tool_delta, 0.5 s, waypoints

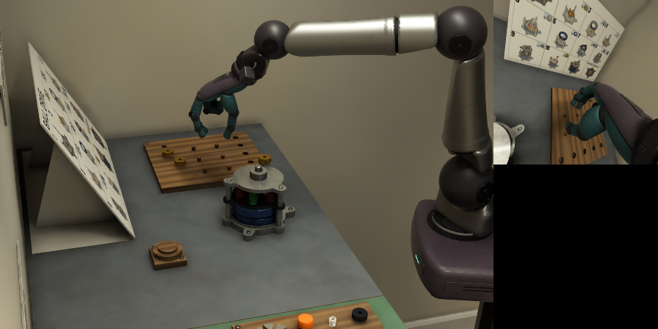R -47 727 1478, 1 100 0, -97 0 24, 35, tips 15 22 124, 24 72 125, 6 72 125, -10 41 66, -22 39 59. Base. Camera 844, 1 48 88, 100 -3 0

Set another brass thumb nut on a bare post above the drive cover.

R459586554499500463501t499499500i500501500m499500500r500500500l500500500 B500500500
